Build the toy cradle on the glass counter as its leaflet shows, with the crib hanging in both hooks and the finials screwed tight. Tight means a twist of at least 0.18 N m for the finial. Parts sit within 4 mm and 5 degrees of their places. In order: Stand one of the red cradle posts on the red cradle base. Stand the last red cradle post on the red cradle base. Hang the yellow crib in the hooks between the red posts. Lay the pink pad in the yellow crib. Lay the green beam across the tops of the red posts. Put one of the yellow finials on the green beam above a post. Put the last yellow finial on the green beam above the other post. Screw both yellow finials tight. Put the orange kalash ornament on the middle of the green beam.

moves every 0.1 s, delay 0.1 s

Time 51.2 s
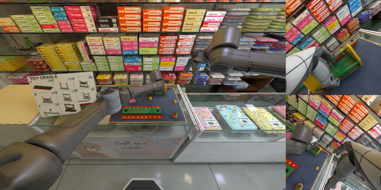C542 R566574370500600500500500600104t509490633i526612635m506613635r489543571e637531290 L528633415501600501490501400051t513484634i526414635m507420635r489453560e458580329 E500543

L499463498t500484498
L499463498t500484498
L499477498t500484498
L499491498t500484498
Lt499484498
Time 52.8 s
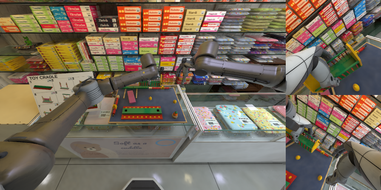C542 R560592391489599498500502600067t512510634i526593635m506593635r489543571e629546303 L508605406501600502493502400051t513484634i525413636m507419635r489453560e428572332 E500543

R489536538502501507500t502510500i500489500m500490500 L453478477498498501500t499485498
R489535538502500507500t502509500i500490500m500490500 L453478477498498500500t499485498
R488536539502500506500t501508500i500495500m500495500 L451478477498497500500t499485498i500510499e457492489
R488536539502501506500t500502500i500495500m500495500 L451477478t498485498
R488536539502501507500t500502500m500496500e465525523 L452477478499498501500t498485498
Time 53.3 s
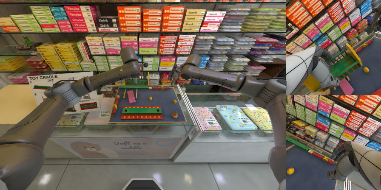C542 R554612413476597499500501600038t514524634i526578635m506579635r489543571e616561315 L483593395501600501497501400051t513484634i526413635m507420635r489453560e404570326 E500543

R489535539502501507500t500503500 L453477477499497501500t498485498
R490530534502501506500t501518496i499492498m500492497r500501498 L453478477t498485498
R492524525502501504500t500501500i500499500m500499500r500501500 L452478477498498500500t498485497
R495513515502501502500i500502501r500500501 L452477477498497500500t498485497
R499504506 L453476477t498485498
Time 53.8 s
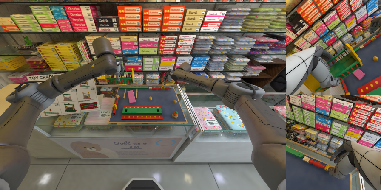C542 R549629431466594499500501600025t516531633i525572635m506573634r489544571e599570323 L457582383501600501501501400051t513483634i526413635m507420635r489453560e383565314 E500543

L454477477499498501500t498485498
L453477477499497501500t498485498
L453477478t498485498e468482469
L453477478499498500500t498485498e470480467
L453477478499497500500t498485498e471481463
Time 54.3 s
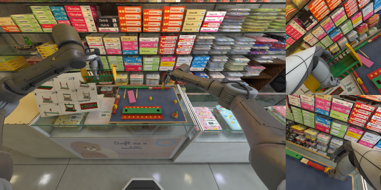C542 R549629432466594500501500600032t515526634i525575636m506575635r489543571e599570324 L432569371500600500505500400051t513483634i526413635m507420635r489453560e364556297 E500543

L454477477t498485498e475481464
R500499498 L459480479499498501500t498485498e479482466
L469484484t497485498e487489476
L481488491500499500500t497485498e494491486
L493495496t497485498
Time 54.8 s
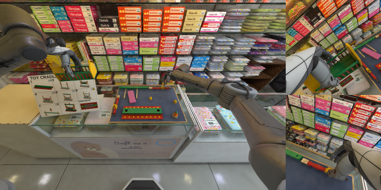C542 R549629433466594501501500600032t515526634i525575636m506575635r489543571e599570324 L410560362500600500509500400051t513483634i526413635m507420635r489453560e354547280 E500543

Lt497485497
Lt497485497
Lt497485497
Lt497485498
Lt497485498
L503499499t497485498
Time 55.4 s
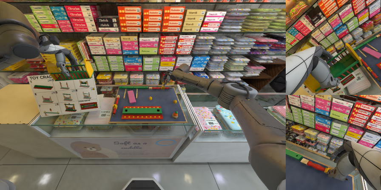C542 R548629432466594501501500600032t515526634i525575636m506575635r489543571e599570324 L409559361500600500509500400051t513483633i526413635m507420635r489453560e353547279 E500543

Lt497485498
Lt497485498
R500498498 L501499498t497485498
R500498498 Lt497485498
R501500498 Lt497485497
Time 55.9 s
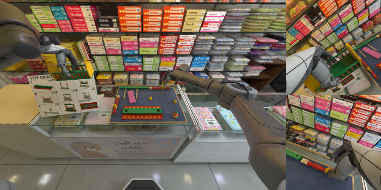C542 R548629432466594501501500600032t515526634i525575636m506575635r489543571e599570324 L410560361500600500509500400051t513483634i526414635m507420635r489453560e353547279 E500543

R501511497503499500500 Lt496485497
R502523496506499500500 Lt496485497
R502526496506500500500 Lt496485498
R501521497504500501500 Lt496485498
R501517497 Lt496485498
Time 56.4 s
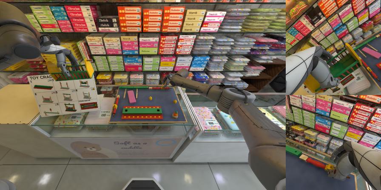C542 R549638432466594507500493600032t515526634i525575636m506575635r489543572e600578321 L410560361500600500509500400051t513483633i526414635m507420635r489453560e353547280 E500543

R501515498 Lt496485498
R500508499 Lt496485497
R500503498 Lt496485497
Lt496485497
Rt500501500i500497500m500499500 Lt496485498
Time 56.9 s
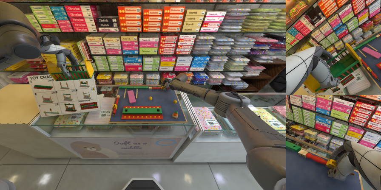C542 R549644432466594507500492600032t515526634i525575636m506575635r489543572e598581321 L410560361500600500509500400051t513483633i526413635m507420635r489453560e353547280 E500543

Rt501505500i500494500m500495500 Lt496485498
Ri500494500 Lt496485498
Rt501504500i500494500m500495500 Lt496485498
Rt501503500i500494499m500495500 Lt495485497
Rt500503500i500493499m500495500 Lt495485497i501509499
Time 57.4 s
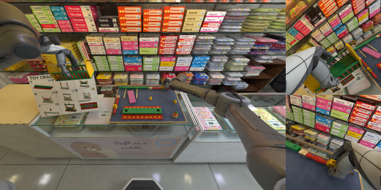C542 R549644432466594507500492600020t515531634i525567636m506569635r489543572e598581321 L410560361500600500509500400051t513483633i526414635m507420635r489453560e353547280 E500543

Rt501503500i500494500m500495500 Lt495485497
Rt500499500i500501500m500495500 Lt495485498
Rt500501500i500499500m500499500 Lt495485498
Rt501508498i499496498m500498498r500500499 Lt495485498
Rt502515496i499492498m500495497r500500497 Lt495485498i500509500
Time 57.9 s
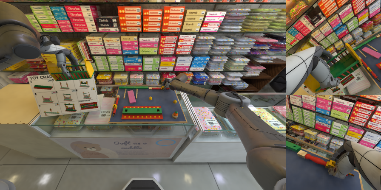C542 R549644432466594507500492600016t515532634i526564636m506564636r489543571e598581321 L410560361500600500509500400050t513483633i526414635m507420635r489453560e353547280 E500543

Rt502518494i498491497m500492496 Lt495485498
Rt501517495r500500497 Lt495485498
Rt501516495i498491497r500500497 Lt495485497
Rt501516496r500500497 Lt495485497
Rt501516495r500501497 Lt495485497
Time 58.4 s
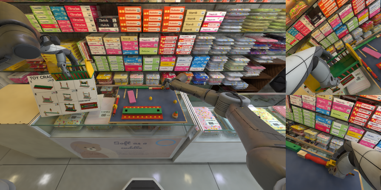C542 R549644432466594507500492600013t516534634i525563636m507564635r489543567e598581321 L410560361500600500509500400051t513483634i526413635m507420635r489453560e353547280 E500543

Rt501516495r500501497 Lt495486497
R501498498t501516495r500501497 Lt495486498
R501492498t501516495r500501497 Lt495485498
R501484498t501516495 Lt495485498
R500475498500500499500t501516495r500501498e503484504 Lt495485497m499500500
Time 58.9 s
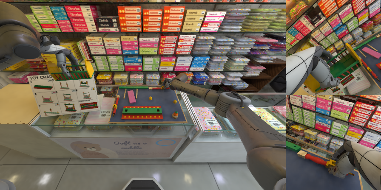C542 R549642432466594507500492600013t516534634i525563636m507564635r489545562e600580321 L410560361500600500509500400051t513483634i526413635m507420635r489453560e353547279 E500543

R499467497t501516495r500501499 Lt495485497
R498463493500500496500t501516495r500501499 Lt495485497
R496463487499500493500t501516495 Lt495486498m500501500
R493462480499501489500t501516495 Lt495486498
R490463475499501485500t501516495 Lt495486498
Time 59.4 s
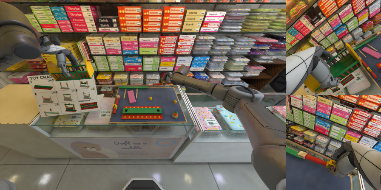C542 R548624428474596507500492600013t516534634i525563636m507564635r489546560e606569320 L410560361500600500509500400051t513483633i526413635m507419635r489453560e353547279 E500543

R489464473498501483500t501516495e500472505 Lt495485498i499510499
R488466472498501482500t501516495e496469507 Lt495485498
R488470471498501482500t501516495 Lt495485497
R488475470498501481500t501516495 Lt495485497m499500500
R489480472498501482500t501516495 Lt495485497
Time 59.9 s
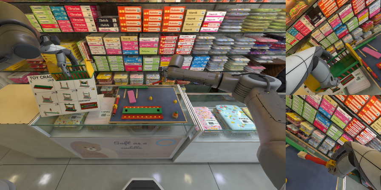C542 R543606413506600507501493600013t516534634i525563636m507564635r489546560e605554323 L410559361500600500509500400050t513483633i526413635m508420635r489453560e353547280 E500543

R489486474497501483500t501516495 Lt495485497
R489491474497501484500t501516495 Lt495486498
R490494474498501484500t501516495 Lt495486498
R490497474498501483500t501516495 Lt495486498
R490499473498501482500t501516495e475491511 Lt495485497
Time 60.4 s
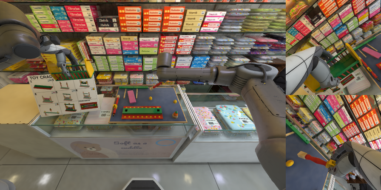C542 R538600399536593504501495600013t516534634i525563636m507564635r489546560e597548328 L410559362500600500509500400051t513483633i526413635m507419635r489453560e354547280 E500543

R490501473498501483500t501516495e474494510 Lt495485497
R490502474498501483500t501516495e474495510 Lt495485497
R490503475498501483500t500516495e469491510 Lt495486498
R490503474498502483500t500516495e468484509 Lt495486498
R490505472498502483500t500516495e462483509 Lt495486498
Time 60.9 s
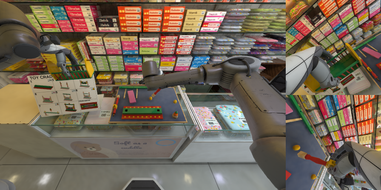C542 R534601386563577501501497600013t516534634i525563636m507564635r489546560e583543332 L410560362500600500509500400051t513483633i526413635m507419635r489453560e354548280 E500543

R489505471498501482500t500516495e456480508 Lt495485498
R489506471499501481500t500516495e452479506 Lt495485498
R490509471498502482500t500516495e449481503 Lt495485497
R490508472498502482500t500516495e447484501 Lt495485497
R491508473498502483500t500516495m499493497e446486498 Lt495485497
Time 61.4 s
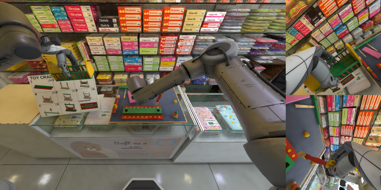C542 R529604371585552498503498600013t516534634i525563636m507564635r489546560e559532335 L410560362500600500509500400050t513483633i526413635m507419635r489453560e354547280 E500543

R493507477499502486500t500516495e450487495 Lt495486498
R495504483499501490500t500516495e463492495 Lt495486498
R498501490499501495500t500516495e480497497 Lt495486498
Rt500516495 Lt495485497i500510499
R501500499t500516495 Lt495485497
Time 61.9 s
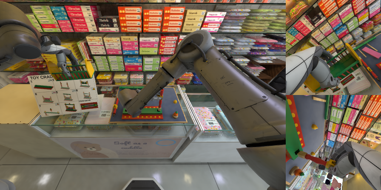C542 R527606362594535496505499600013t516534634i525563636m506564635r489546560e544528333 L410560362500600500509500400051t513483633i526413635m507419635r489453560e354547280 E500543

Rt500516495 Lt495485498
Rt500516495 Lt495486498
Rt500516495 Lt495486498
R501500499500499501500t500516495 Lt495485498
R501502499500498502500t500516495e498496499 Lt495485498
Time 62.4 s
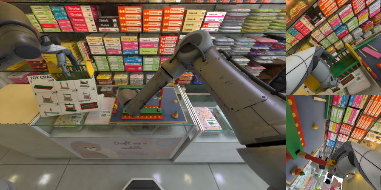C542 R526606362594535496505499600013t516534634i525563636m506564635r489546560e544528333 L410560362500600500509500400051t513483633i526414635m507419635r489453560e354547280 E500543

R501502499500498503500t500516495e496494498 Lt495485498
Rt500516495 Lt495485497
Rt499516495 Lt495485497
Rt499516495 Lt495485497
Rt499516495 Lt495486498
